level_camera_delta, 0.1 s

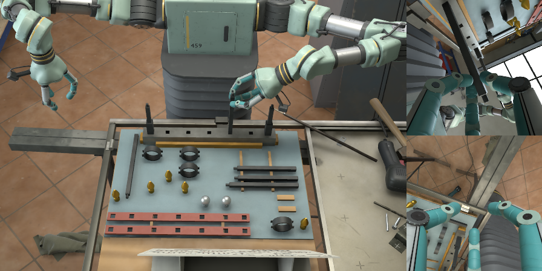R -410 941 915, 0 100 0, 14 0 99, 46, tips 0 -31 147, 27 16 147, -26 15 147. L 93 970 943, -82 57 -1, 4 4 -100, 7, tips 0 18 147, 9 -6 144, -3 -6 145. Base. Camera 1186, 0 77 64, 100 0 0

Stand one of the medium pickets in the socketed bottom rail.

R500500500500500500501t500499500i500500500m500501500 L500500500500500500504t500502499i502498499m497498499 B500500500
